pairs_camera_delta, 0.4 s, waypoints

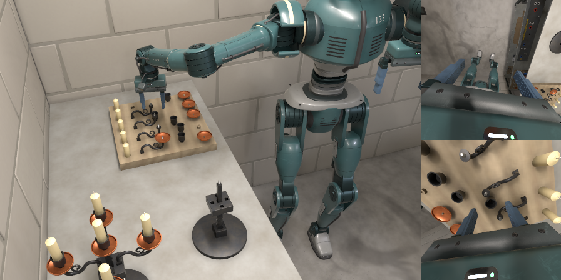R -218 -133 1472, 1 78 63, -100 4 -3, 63. L 486 -136 984, 2 78 63, -99 8 -7, 110. Base. Camera 1780, -2 -78 -63

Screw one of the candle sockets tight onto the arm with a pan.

R: position x=+0 y=+35 z=+29 rotation rx=+0.1 ry=+0.2 rz=+0.1 grip=-23 | L: position x=+0 y=+0 z=+0 | base forward=+0 left=+0 turn_left=+0.0
